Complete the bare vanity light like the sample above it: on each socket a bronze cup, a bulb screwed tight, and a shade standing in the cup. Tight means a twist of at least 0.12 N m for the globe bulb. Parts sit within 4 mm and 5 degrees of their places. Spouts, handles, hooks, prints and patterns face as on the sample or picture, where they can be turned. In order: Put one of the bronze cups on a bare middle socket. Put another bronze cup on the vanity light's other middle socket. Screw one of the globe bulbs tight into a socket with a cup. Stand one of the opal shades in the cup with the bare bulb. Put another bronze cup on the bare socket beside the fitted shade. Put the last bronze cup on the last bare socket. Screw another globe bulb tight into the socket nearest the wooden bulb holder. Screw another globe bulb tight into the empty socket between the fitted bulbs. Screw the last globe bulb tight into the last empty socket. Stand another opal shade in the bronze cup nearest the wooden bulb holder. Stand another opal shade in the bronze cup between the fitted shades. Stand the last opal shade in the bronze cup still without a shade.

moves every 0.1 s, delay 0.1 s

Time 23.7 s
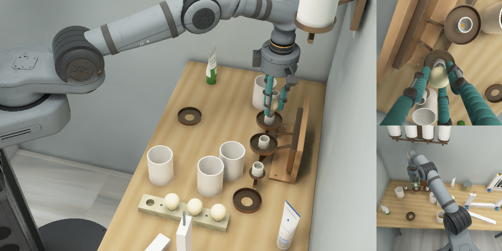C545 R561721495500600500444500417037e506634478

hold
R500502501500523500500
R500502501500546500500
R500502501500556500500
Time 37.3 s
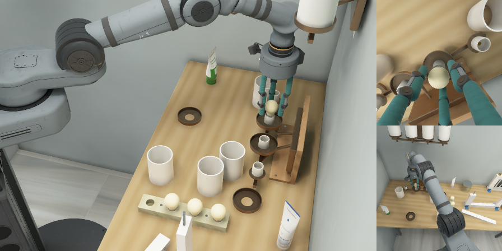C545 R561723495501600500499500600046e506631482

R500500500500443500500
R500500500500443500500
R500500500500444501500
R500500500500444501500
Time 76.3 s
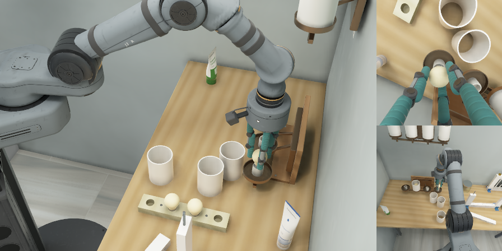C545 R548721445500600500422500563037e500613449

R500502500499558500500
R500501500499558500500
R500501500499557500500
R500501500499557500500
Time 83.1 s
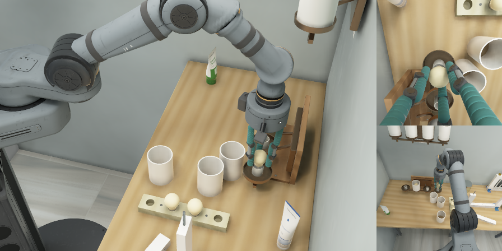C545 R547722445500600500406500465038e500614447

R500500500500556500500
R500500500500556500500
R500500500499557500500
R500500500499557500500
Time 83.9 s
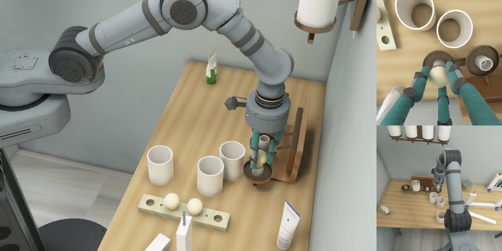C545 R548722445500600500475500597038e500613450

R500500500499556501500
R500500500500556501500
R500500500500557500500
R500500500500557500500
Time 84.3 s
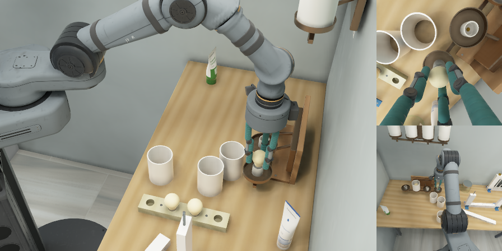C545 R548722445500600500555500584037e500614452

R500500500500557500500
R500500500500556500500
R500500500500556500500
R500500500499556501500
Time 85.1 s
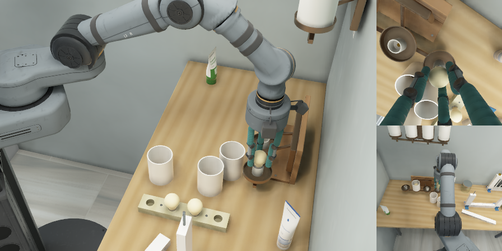C545 R548722445500600500577500436037e499616455

R500500500499556500500
R500500500499556501500
R500500500499557501500
R500500500499553501500
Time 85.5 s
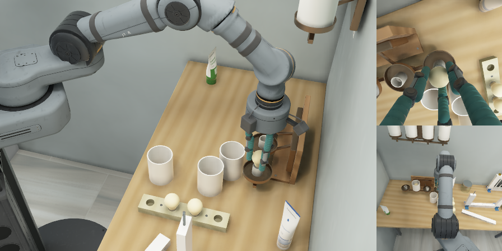C545 R548722445501600501505501400037e499618457

R500500501499533501500
R500500501500512501500
hold
hold
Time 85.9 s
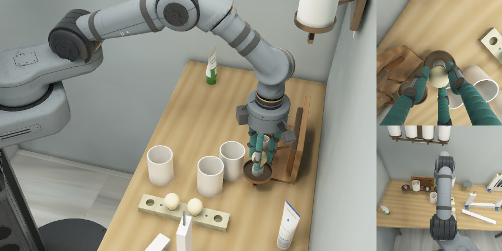C545 R548722445500600500465500406037e498619458

hold
hold
R500500501500500501510
R500500501500500501509
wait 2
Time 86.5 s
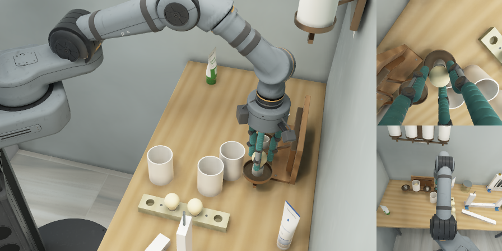C545 R548722445500600500465500406045e498620459

hold
hold
R500500500500487500500
R500500500500465500500
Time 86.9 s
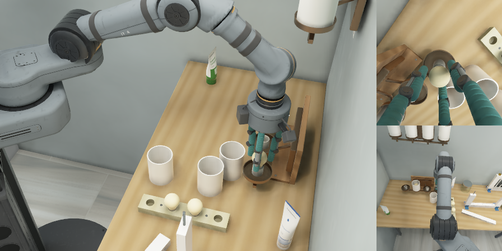C545 R548722445500600500467500406047e498620458

R500500499501450500500
R500500499501444500500
R500500500501443500500
R499500501501443500500
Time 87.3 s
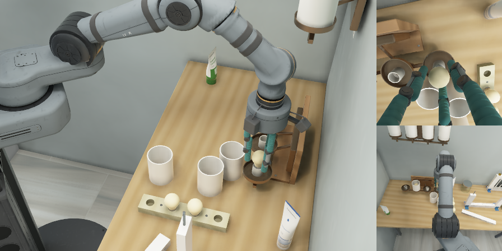C545 R548722445500600500538500408047e499618457

R500500500500444500500
R500500500500444500500
R500500500501444500500
R500500499501444500500
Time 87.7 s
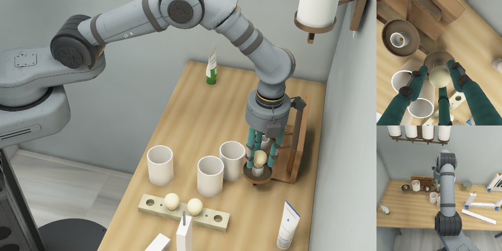C545 R548722445500600500597500476047e500616455

R500500499501443500500
R500500500501443500500
R500500500501444500500
R500500500501444500500
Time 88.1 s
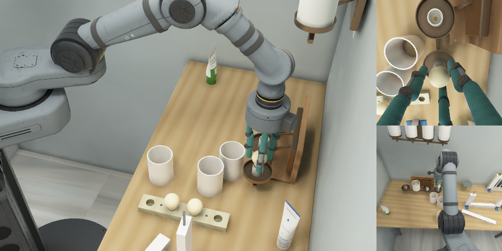C545 R548722445500600500588500548047e500615454

R500500500501444500500
R500500500500444500500
R500500500500443500500
R500500500501443500500
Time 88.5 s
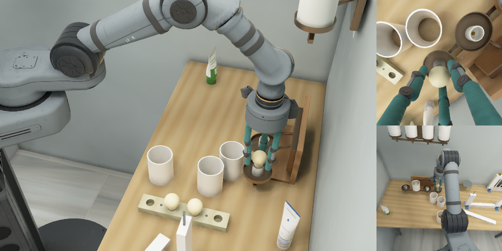C545 R548722445500600499513500599047e500614452

R500500500501444500500
R500500500500444500500
R500499500500444500500
R500500500501444501500
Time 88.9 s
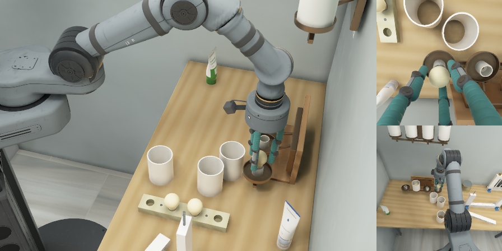C545 R548722445501600500443501582047e500613450

R500500500501444501500
R500500500500443500500
R500500500500443500500
R500500500501443500500
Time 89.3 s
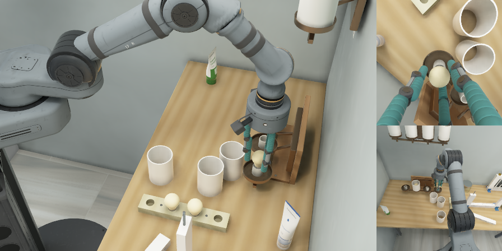C545 R548722445500600500401500513047e500614448

R500500499501444500500
R500500500501444500500
R500500501500456500500
R500500500500478500500
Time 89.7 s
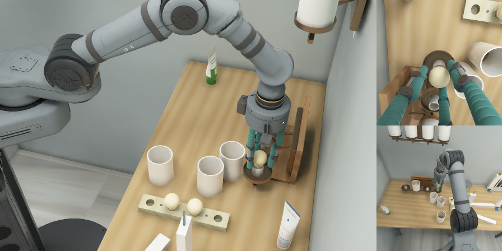C545 R548722445500600500422500437047e500614447

hold
hold
R500500500500501500488
hold
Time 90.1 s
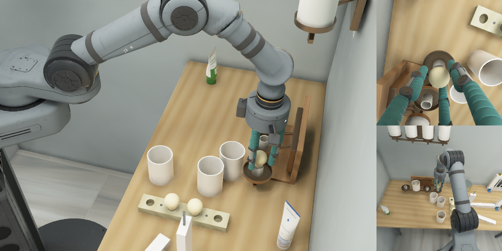C545 R548722445500600500430500429047e500614446

R500500501500500500500
hold
R500500500
hold
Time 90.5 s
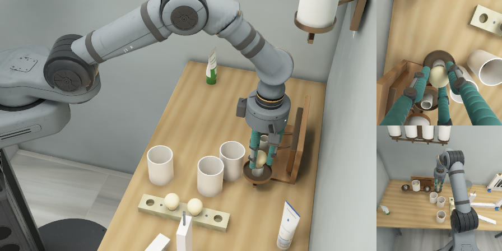C545 R548722445500600500430500429037e500614447

R500500500500512500500
R500500500500535500500
R500500500500551500500
R500500500499556500500
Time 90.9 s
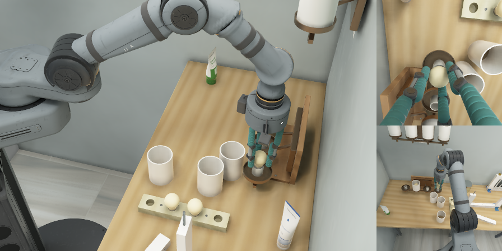C545 R548722445500600500410500456037e500614447

R500500500499556500500
R500500500500556500500
R500500500500557500500
R500500500499557500500
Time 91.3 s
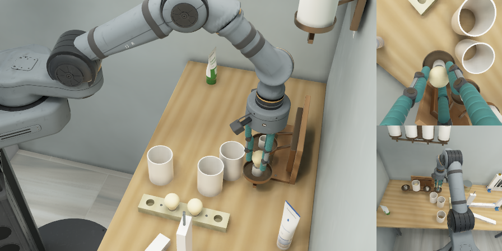C545 R548722445500600501407500536037e500614448

R500500500499556500500
R500500500499556500500
R500500500499557500500
R500500500499557500500
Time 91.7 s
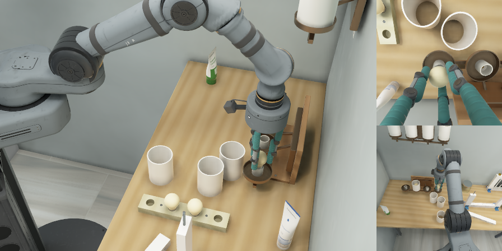C545 R548723445500600500465500594037e500614450

R500500500499556500500
R500500500499556500500
R500500500499556500500
R500500500499557501500
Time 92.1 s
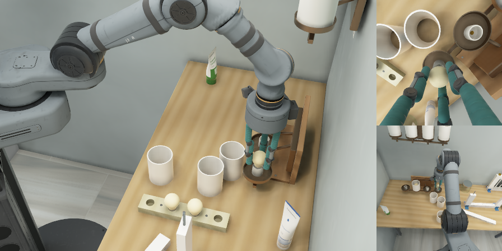C545 R548723445500600500546499589037e500614452

R500500500499557501500
R500500500499556500500
R500500500499556500500
R500500500499557501500
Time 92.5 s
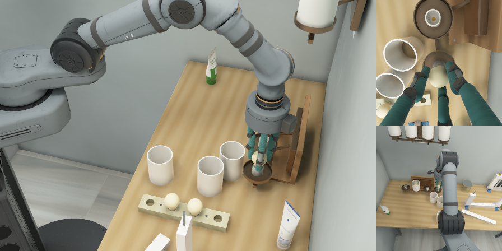C545 R548723445501600500597499525037e500615454

R500500500499557501500
R500500500499556500500
R500500500499556500500
R500500500499556501500
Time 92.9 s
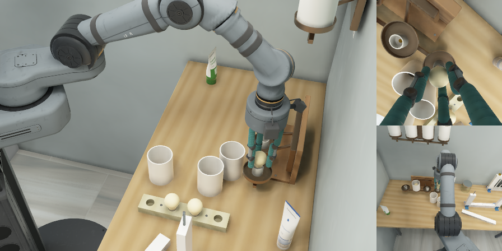C545 R548723445501600501584500445037e499616455

R500500500499557501500
R500500500499557501500
R500500500499556501500
R500500500499556501500
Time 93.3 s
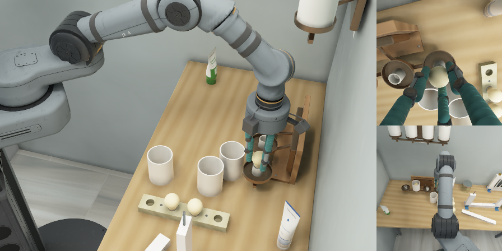C545 R548723445501600501505501400037e498619457

R500500500499544501500
R500500501499522501500
hold
hold
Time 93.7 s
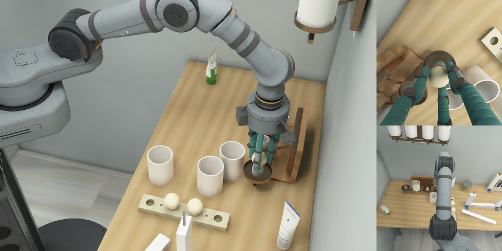C545 R548723445501600500465501406037e498620458

hold
hold
R500500500500500501509
hold
hold
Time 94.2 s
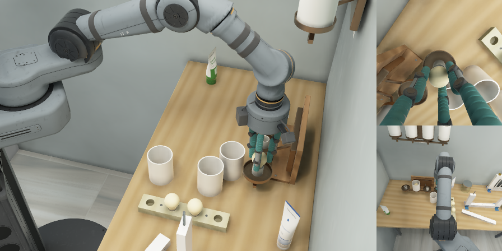C545 R548723445500600501465501406039e498620458

hold
R499500500500487500500
R499500500500465500500
R500500500500449500500
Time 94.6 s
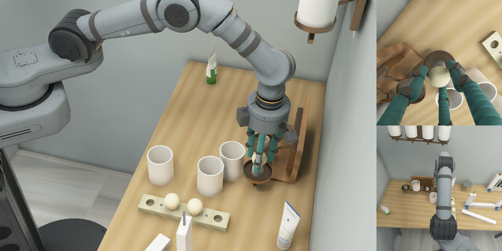C545 R547723445500600500479500402046e498620458

R500500499500444500500
R500500500500444500500
R500500500501444500500
R500500500501444500500
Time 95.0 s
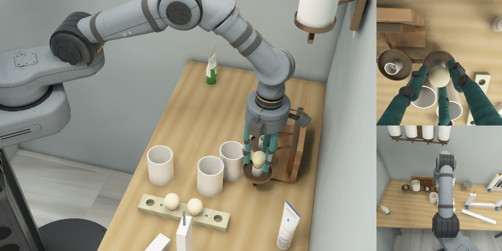C545 R548723445500600500557500418047e499618457

R500500499501444500500
R500500500500456500500
R500500500500478500500
hold
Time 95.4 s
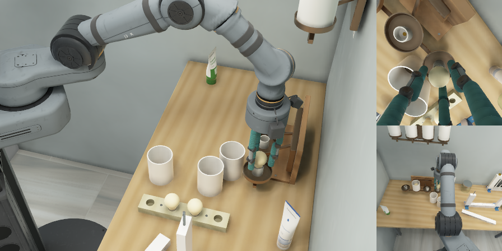C545 R548723445500600500596500474047e500617455

hold
R500500500500500500489
hold
hold
